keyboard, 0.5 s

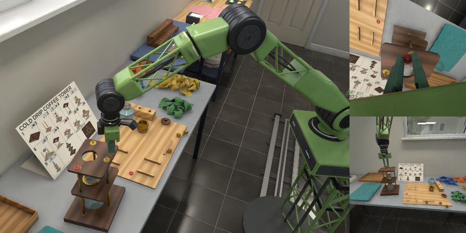R -147 831 807, 0 100 0, 26 0 -96, 19. Base. Camera 1189, 7 63 78, 99 -10 0

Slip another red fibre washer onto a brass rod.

> x19 B 11 31 -1.3
